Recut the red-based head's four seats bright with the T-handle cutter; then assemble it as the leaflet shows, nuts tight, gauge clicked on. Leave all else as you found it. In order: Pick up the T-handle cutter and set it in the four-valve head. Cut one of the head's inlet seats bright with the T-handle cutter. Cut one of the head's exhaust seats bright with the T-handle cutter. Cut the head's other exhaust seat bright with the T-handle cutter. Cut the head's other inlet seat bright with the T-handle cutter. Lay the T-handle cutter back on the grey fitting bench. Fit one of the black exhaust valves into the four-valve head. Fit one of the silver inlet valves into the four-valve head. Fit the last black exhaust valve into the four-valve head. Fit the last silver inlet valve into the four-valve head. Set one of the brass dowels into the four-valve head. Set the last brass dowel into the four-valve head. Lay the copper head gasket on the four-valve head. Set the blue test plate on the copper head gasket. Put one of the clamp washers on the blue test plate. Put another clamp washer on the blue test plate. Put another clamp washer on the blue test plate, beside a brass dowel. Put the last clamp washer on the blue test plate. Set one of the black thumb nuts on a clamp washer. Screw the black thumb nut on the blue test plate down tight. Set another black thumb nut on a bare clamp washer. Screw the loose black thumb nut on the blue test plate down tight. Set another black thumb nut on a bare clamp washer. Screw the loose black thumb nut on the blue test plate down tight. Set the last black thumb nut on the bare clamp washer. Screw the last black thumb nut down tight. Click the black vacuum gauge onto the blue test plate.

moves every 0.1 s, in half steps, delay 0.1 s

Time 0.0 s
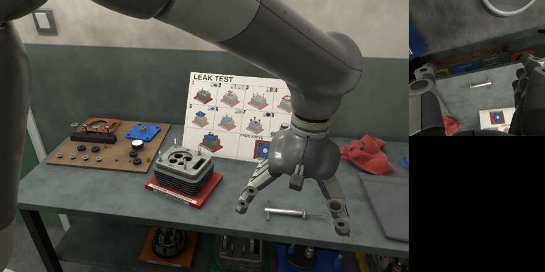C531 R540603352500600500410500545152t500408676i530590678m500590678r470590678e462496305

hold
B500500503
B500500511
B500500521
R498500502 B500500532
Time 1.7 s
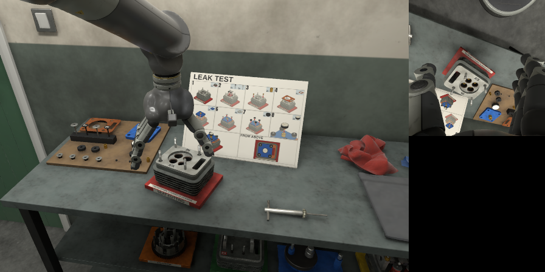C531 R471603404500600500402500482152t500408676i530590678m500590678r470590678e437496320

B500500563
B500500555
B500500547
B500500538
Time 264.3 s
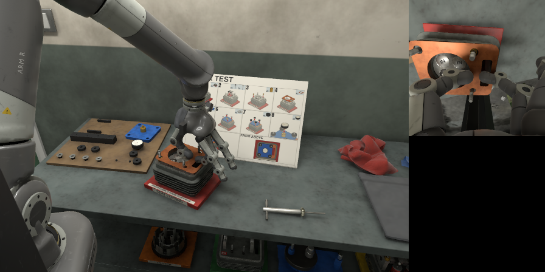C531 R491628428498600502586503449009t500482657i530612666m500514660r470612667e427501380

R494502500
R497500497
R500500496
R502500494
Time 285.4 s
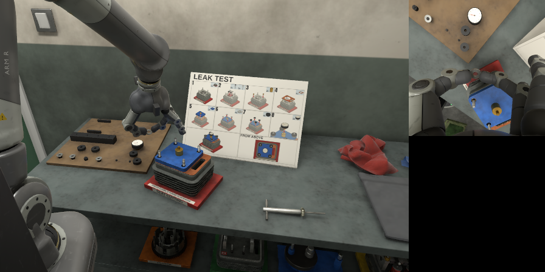C531 R461614449487596526589500546013t500478658i530601673m500515660r470600674e425494362

R594484480507500505500
R573508484505500504500
R544526492504500501500
R519530497
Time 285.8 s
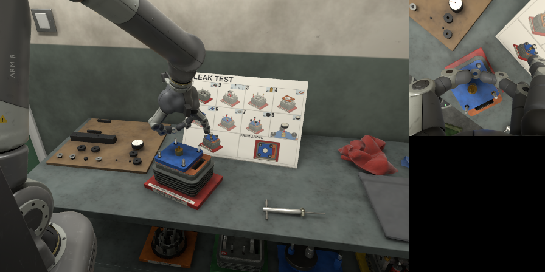C531 R477615446483594530588501547013t500478658i530601674m500515660r470600674e431496366

R503522497
R498510499
hold
hold
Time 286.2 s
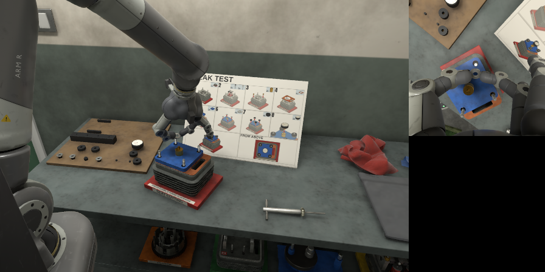C531 R478618446484594530589500546013t500478658i530601674m500515660r470600674e432496367

hold
R494508509
R491514516
R491516516
R494512510
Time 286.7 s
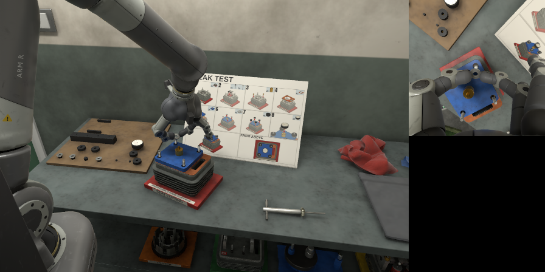C531 R477620448484594530588500547013t500478658i530601674m500515660r470600674e432497369

R499508504
R499504502
R499502502
R497502503
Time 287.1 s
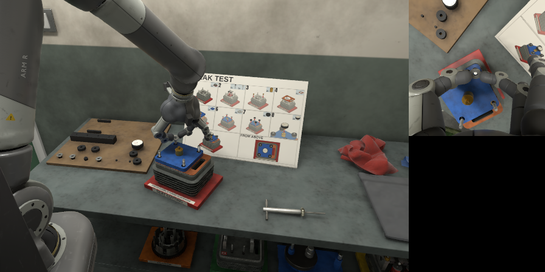C531 R476621449484594530589500547013t500478658i530601674m500515660r470600674e433498370

R499502504
R496502505498500499500
R496504505488500493500
R496504505475500488500
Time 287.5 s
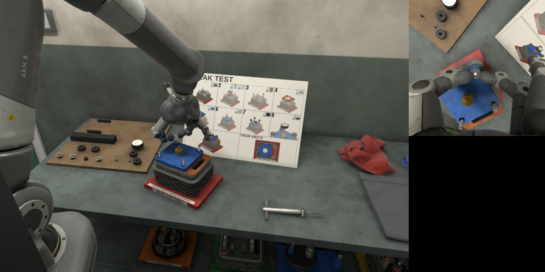C531 R476622449485595529589500546013t500478658i530601674m500515660r470600674e432498372

R495506507468500483500
R496510505468500483500
R496514505474500485500
R499516504480500490500
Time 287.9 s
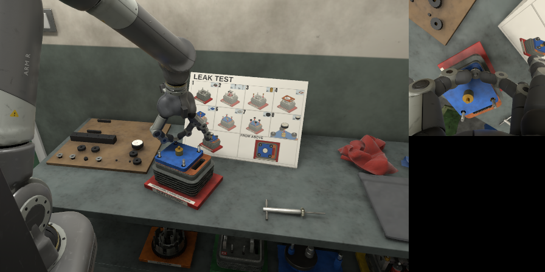C531 R476624449496600507589500546013t500479658i530601674m500515660r470600674e427501380

R499514504490500494500
R499512502
R497506501
R497504501
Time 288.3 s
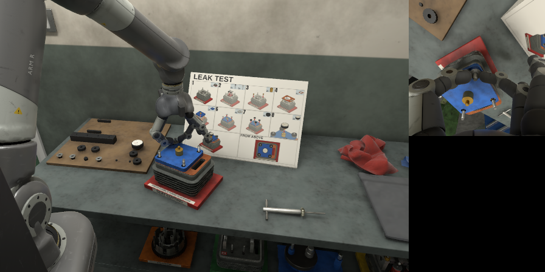C531 R476626449500600500589500546013t500479658i530601674m500515660r470600674e426503383

hold
hold
Rt500503499i500499500m500496499
Rt500501500m500499500
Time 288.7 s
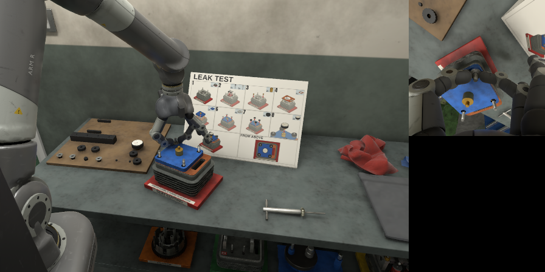C531 R476627449500600501589499546013t500479658i530601674m500515660r470600674e426503383

Rt500499500i500501500m500501500
R499500502t500497500i500501500m500502500
Rt500496500m500504500
Rt500492500i500507496m500510500r500508496
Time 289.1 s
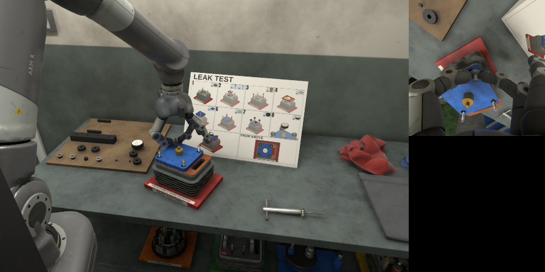C531 R476627450500600501589500546017t500477658i530601674m500517660r470600674e426503383

Rt500491500i500514491m500510500r500515491
Rt500494500i500515490r500518488
Ri500513490r500515489
Ri500511491r500511492
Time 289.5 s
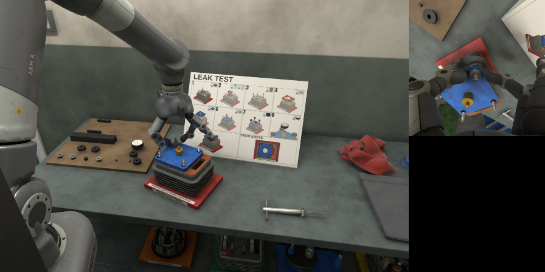C531 R476627450500600501589500546034t500470658i530616664m500526661r470617663e426503383

Rt500501500r500507495
Ri500505496
R500498500r500501499
R500486500r500501499
